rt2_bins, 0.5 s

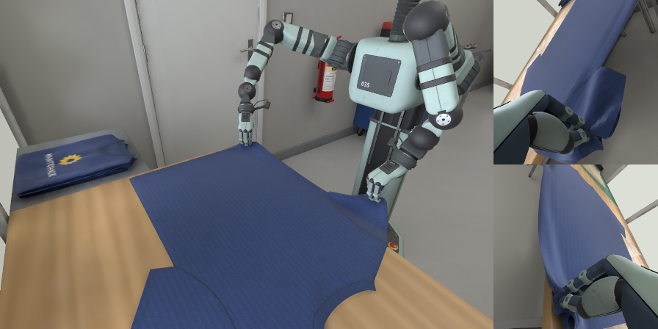R 534 -223 31, -2 0 -100, 62 78 -1, 0, tips 13 30 105, 18 42 105, 5 43 106, -11 38 102. L 424 254 32, 0 0 -100, -97 26 0, 0, tips 11 -33 104, 18 -40 105, 3 -40 105, -10 -38 103. Base. Camera 1072 566 517, -48 -71 -52, -83 56 0

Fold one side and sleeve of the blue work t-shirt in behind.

0 127 128 129 128 128 128 253 128 128 128 128 128 128 128 128 128 128 128 128 127 128 129 128 128 128 255 128 128 128 128 128 128 128 128 128 128 128 128 128 128 128
